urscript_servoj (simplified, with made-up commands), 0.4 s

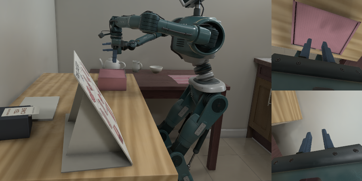R joints 47 89 -70 112 -60 -21 52, 540 -400 177, 98 19 -6, 6 2 100, 30. L joints 102 12 -96 81 99 -87 68, 491 0 155, 5 -1 -100, -1 -100 1, 30. Torso joints 385. Base. Camera 578 1459 405, -14 -95 -28, -99 14 3
right: servoj([0.8249, 1.5496, -1.2150, 1.9512, -1.0431, -0.3685, 0.9154])
right: rq_move(185)
left: servoj([1.7738, 0.2065, -1.6810, 1.4172, 1.7289, -1.5098, 1.1883])
left: rq_move(185)
set_torso([0.385])
set_base([0.000, 0.000, 0.0000])

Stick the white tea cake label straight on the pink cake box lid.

right: servoj([0.8263, 1.5474, -1.2145, 1.9566, -1.0212, -0.3713, 0.8939])
left: servoj([1.7731, 0.2113, -1.6804, 1.4202, 1.7277, -1.5086, 1.1878])
set_base([0.002, 0.005, 0.0100])
